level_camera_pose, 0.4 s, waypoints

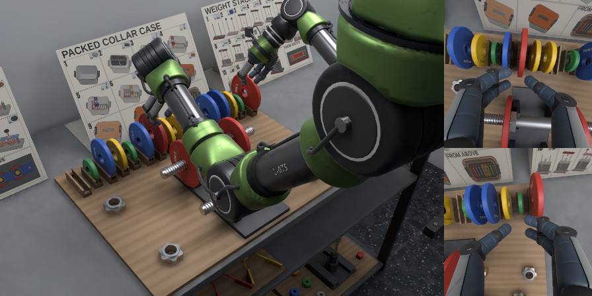R 108 702 1195, -23 93 29, 76 -1 65, 21, tips 0 -19 146, 12 18 146, -12 18 146. L -122 700 999, -25 93 27, 75 2 66, 20, tips 0 19 146, 12 -18 146, -12 -19 146. Base. Camera 870, 2 62 78, 100 -4 0
R527675549477593529576499565021t500500500i500500500m500500500 L470675500475593527575502566020t500500500i500500500m500500500 B500500500

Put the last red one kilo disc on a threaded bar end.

R530677564476593528576500565020 L464677508475593528576501565021i500499500
